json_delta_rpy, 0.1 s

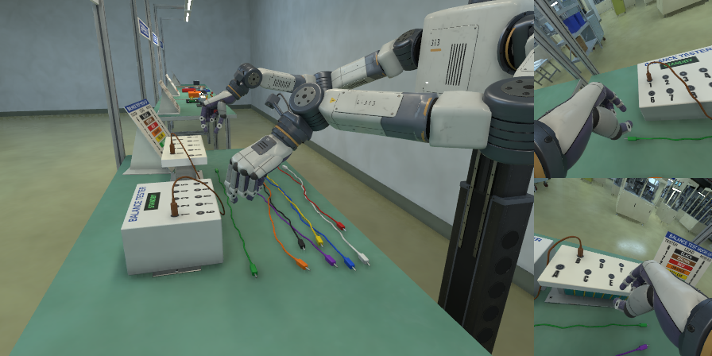R 695 -385 206, 19 22 -96, 94 -32 11, 10, tips 16 29 124, 15 64 125, 7 44 71, -10 41 63, -21 39 56. L 678 132 165, 17 -23 -96, -93 -36 -7, 10, tips 15 -29 124, 15 -65 125, 6 -43 71, -10 -42 64, -22 -40 58. Camera 780 760 421, -22 -92 -33, -97 24 0

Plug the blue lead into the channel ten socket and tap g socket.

{"right": {"position": {"x": -19.9, "y": -12.9, "z": -8.9}, "rotation": {"roll": -5.6, "pitch": 1.4, "yaw": 1.9}, "middle": {"middle_x": -0.9, "middle_y": -0.2, "middle_z": 1.1}}, "left": {"position": {"x": -22.1, "y": 4.3, "z": -5.8}, "rotation": {"roll": 5.6, "pitch": 1.5, "yaw": -1.5}, "middle": {"middle_x": 0.0, "middle_y": 0.2, "middle_z": 1.1}, "ring": {"ring_x": 0.0, "ring_y": 1.2, "ring_z": 1.4}}}
